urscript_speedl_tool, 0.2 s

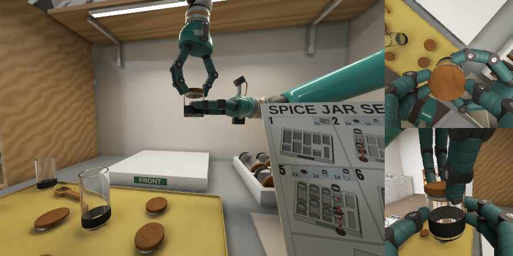R 11 -31 334, -99 -2 -14, -14 -1 99, 44, tips 0 -34 145, 12 27 147, -12 27 146. L 7 -72 331, -4 100 0, 88 4 47, 43, tips 0 29 144, 12 -31 146, -12 -31 146. Base. Camera 236, 0 8 100, 100 0 0

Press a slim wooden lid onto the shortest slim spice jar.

speedl(in_tool([0.000, 0.000, 0.000, 0.00, 0.00, 0.00]), a=5) # right
rq_move(195) # right
set_thumb([0.000, 0.000, 0.000]) # right
set_index([0.000, 0.000, 0.000]) # right
set_middle([0.000, 0.000, 0.000]) # right
speedl(in_tool([0.000, -0.001, -0.012, -0.01, 0.01, -0.01]), a=5) # left
rq_move(199) # left
set_thumb([0.000, 0.000, 0.000]) # left
set_index([0.000, 0.000, 0.000]) # left
set_middle([0.000, 0.000, 0.000]) # left
set_base([0.000, 0.000, 0.00])
